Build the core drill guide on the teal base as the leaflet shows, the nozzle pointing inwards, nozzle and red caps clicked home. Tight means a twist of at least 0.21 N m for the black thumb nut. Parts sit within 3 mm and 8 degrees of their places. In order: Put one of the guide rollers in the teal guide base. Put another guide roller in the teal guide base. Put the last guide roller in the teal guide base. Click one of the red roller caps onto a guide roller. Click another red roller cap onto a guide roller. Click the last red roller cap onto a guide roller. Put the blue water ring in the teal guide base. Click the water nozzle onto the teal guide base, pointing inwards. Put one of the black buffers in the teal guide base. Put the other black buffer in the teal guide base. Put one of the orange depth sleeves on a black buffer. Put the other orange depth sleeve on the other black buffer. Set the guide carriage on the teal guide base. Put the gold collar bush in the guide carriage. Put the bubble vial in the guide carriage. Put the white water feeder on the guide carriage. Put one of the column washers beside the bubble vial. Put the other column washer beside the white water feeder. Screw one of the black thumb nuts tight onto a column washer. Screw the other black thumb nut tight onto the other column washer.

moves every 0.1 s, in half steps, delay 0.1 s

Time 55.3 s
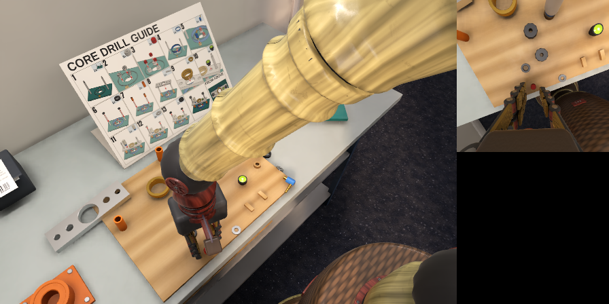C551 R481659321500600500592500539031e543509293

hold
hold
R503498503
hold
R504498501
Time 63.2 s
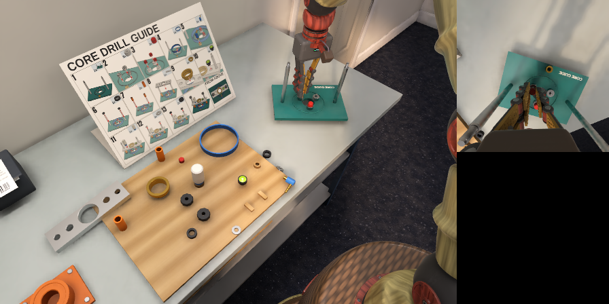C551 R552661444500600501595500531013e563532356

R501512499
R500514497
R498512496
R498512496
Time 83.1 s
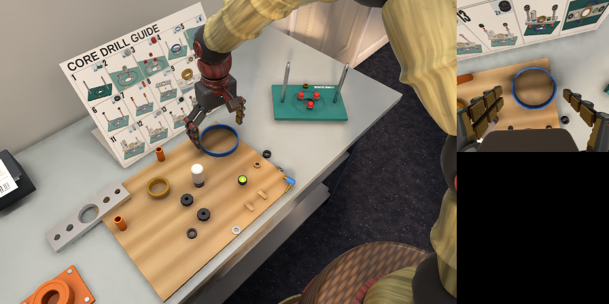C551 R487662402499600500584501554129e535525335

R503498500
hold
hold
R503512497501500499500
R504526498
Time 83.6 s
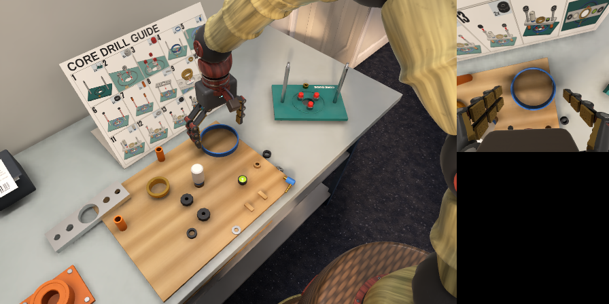C551 R487663402499600500584501554129e534525335

R503534497
R501526499
R503514497
Re488502516
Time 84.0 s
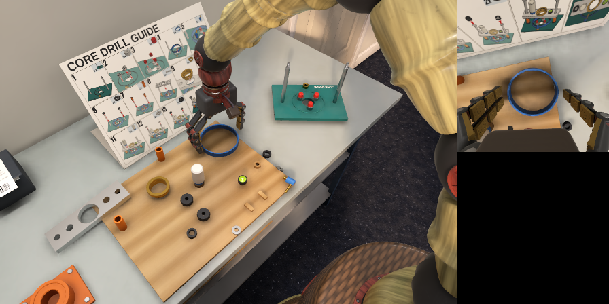C551 R487670402500600500584500554129e533528338

hold
R501498499500500500472
hold
hold
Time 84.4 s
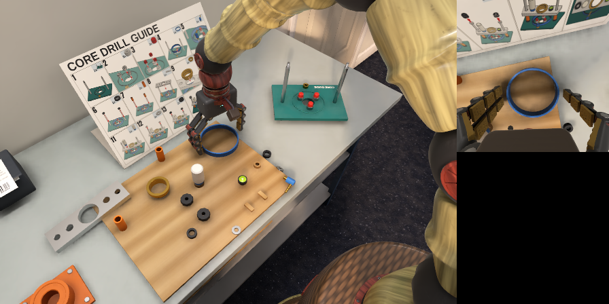C551 R487670402500600500584500554129e532528338

hold
hold
hold
hold
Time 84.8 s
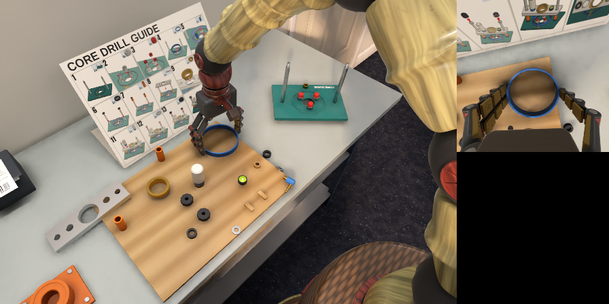C551 R487670402500600500584500554111e532528338

hold
hold
hold
R503476500
R507450501
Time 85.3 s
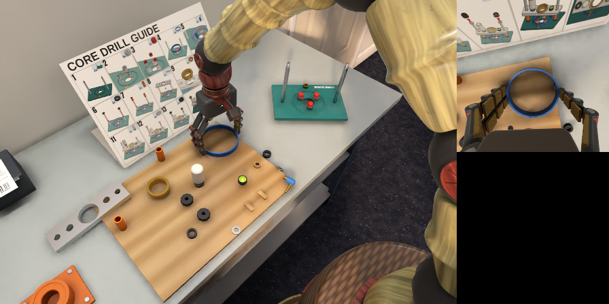C551 R487669402500600500584500554111e533527338

R523424511
R544414520
R562414531
R572418537
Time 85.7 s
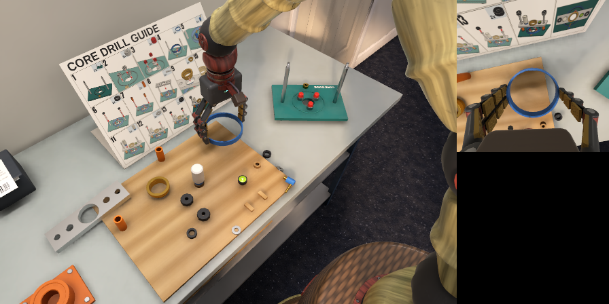C551 R493655405500600501584500555111e541520333

R576424542
R582428541500502497500
R583432543
R585434544501504499500
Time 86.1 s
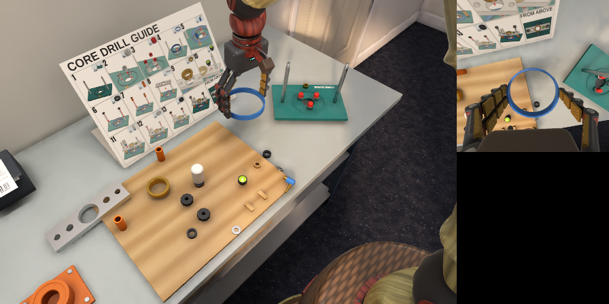C551 R509639414500600500584500554111e550515331

R588440544
R589442545500504497500
R591448547500504497500
R592452548
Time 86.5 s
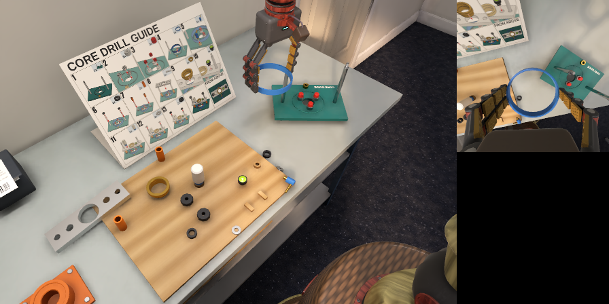C551 R529626425500600500586500552111e558513332

R595460548501504499500
R596470549
R596494549501504499500
R588516547501504499500
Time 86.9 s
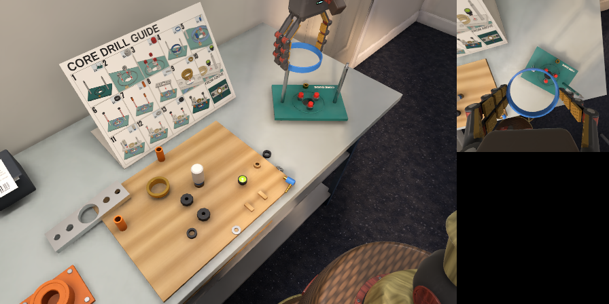C551 R547621434500600500587500550111e565515337

R562544531501504499500
R532558516501504499500
R511564502
R501556499
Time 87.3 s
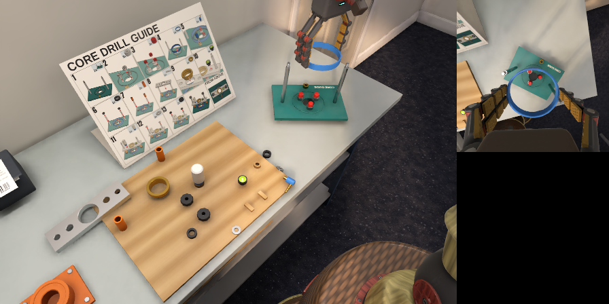C551 R558631441500600500588500547111e567520344

R498554496
R498552496
R500552497
R500552497
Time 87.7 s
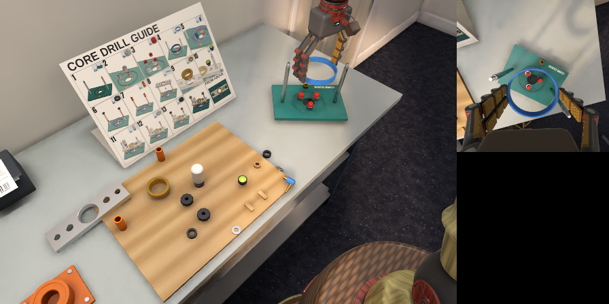C551 R558644441500600500588499547111e567523347

R500552497
R500552497
R500552497
R500550497
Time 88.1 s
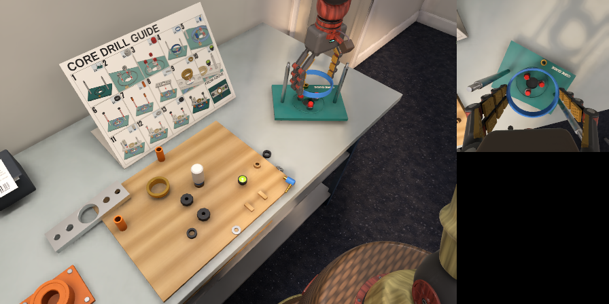C551 R558654441500600500588499547111e566528352

R500544497
R500534497
R500520497
hold
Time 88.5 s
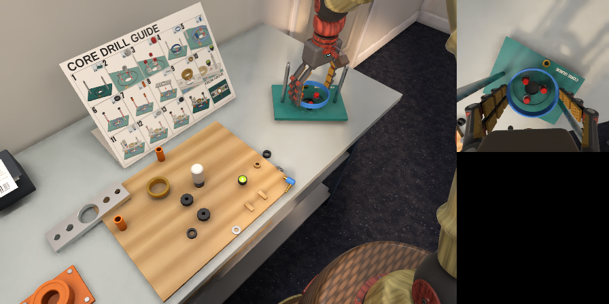C551 R558664440500600500588499547111e566531355

hold
hold
hold
hold
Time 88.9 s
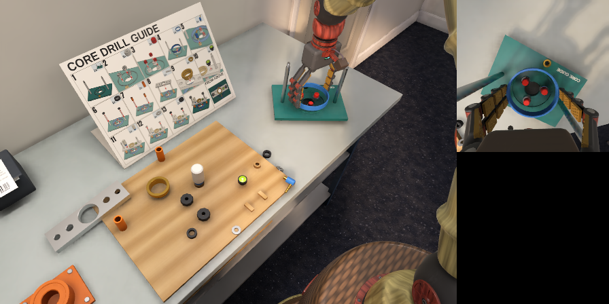C551 R558664441500600501588499547111e566531355

R498494496
hold
hold
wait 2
R499502499
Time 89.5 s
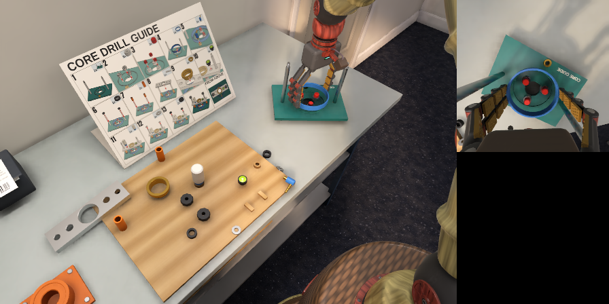C551 R558664440500600501588499547111e566531355

R497508497497500500500
R497514497
R499512499
R501508499
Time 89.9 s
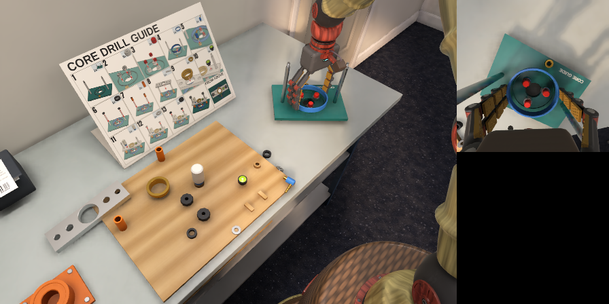C551 R557667440500600499588500547111e566533357

R501506496501500499511
hold
R500500497500500500500
hold
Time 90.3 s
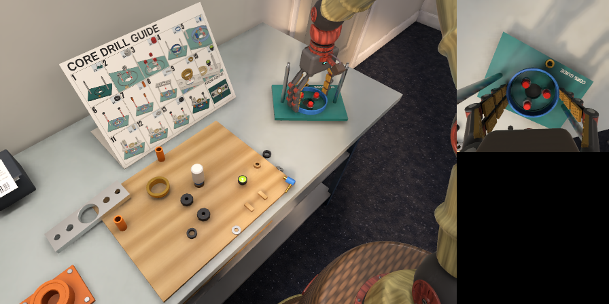C551 R557668440501600499588500547111e566533357

hold
hold
hold
hold
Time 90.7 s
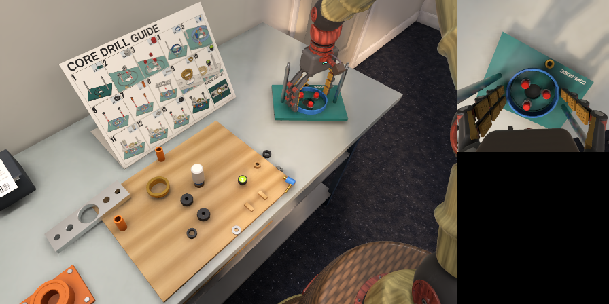C551 R558668440501600499588500547122e566533357

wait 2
R500472497
R500446497
R499414499
R498398496
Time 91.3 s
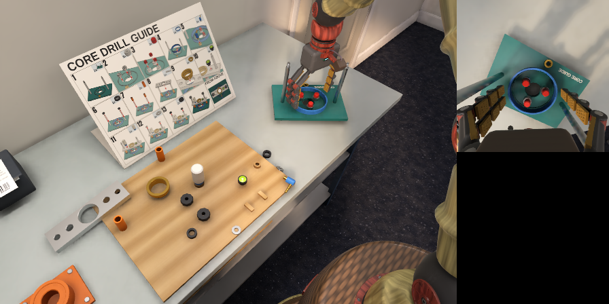C551 R558661440501600499588500547122e566529353

R499386499
R498384496500500500460
R495390485500498500460
R491404466500496500460
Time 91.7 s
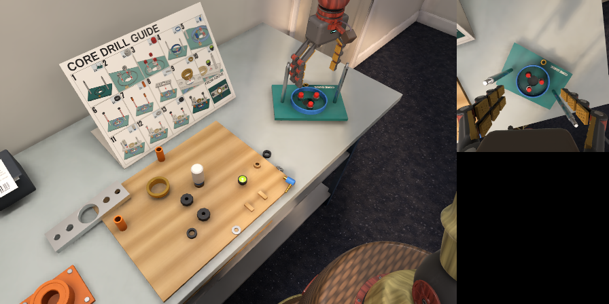C551 R557639440501600500588499548122e567520344

R481434433499494501500
R473464403500490503500
R467490386501486501460
R467504384501484501460
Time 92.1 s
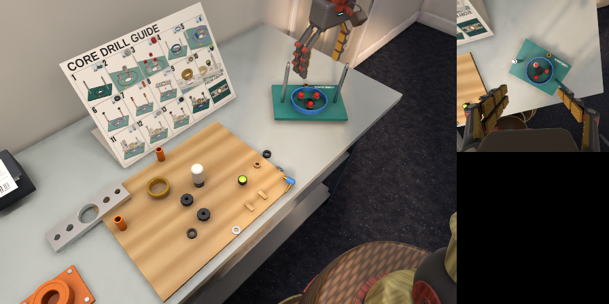C551 R552628423500600502584500554099e566511327

R468516385500484503460
R468522385499484504460
R468526388499484501460
R468530388499482501461
